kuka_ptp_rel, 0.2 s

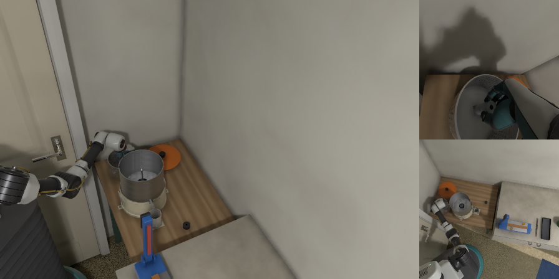R joints 38 0 58 1 -66 -4, 622 -224 74, -13 -1 -99, 99 6 -14, 19, tips 16 30 124, 21 64 126, 4 65 126, -12 59 122, -28 60 110. Torso joints 397. Base. Camera -490 -912 1390, 73 16 -67, 28 -96 8

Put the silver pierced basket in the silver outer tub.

PTP_REL {A1 0.53, A2 0.19, A3 3.08, A4 0.32, A5 -3.67, A6 -0.24}
GRIP(4.2)
SET_thumb({thumb_x -0.1, thumb_y 1.2, thumb_z -0.9})
